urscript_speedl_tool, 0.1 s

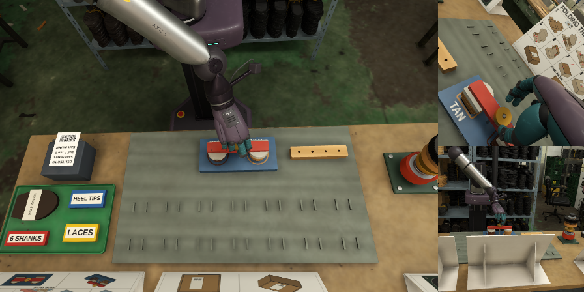R 10 654 293, 0 100 0, 41 0 -91, 42, tips 15 19 124, 23 75 125, 6 76 125, -10 40 66, -22 39 59. Base. Camera 1634, -6 92 39, 100 7 0

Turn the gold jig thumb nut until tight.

speedl(in_tool([0.001, -0.005, 0.018, 0.00, 0.00, 0.00]), a=5)
rq_move(143)
set_thumb([0.000, 0.000, 0.000])
set_index([0.000, 0.000, 0.000])
set_middle([0.000, 0.000, 0.000])
set_ring([0.000, 0.000, 0.000])
set_little([0.000, 0.000, 0.000])
set_base([0.000, 0.000, 0.00])
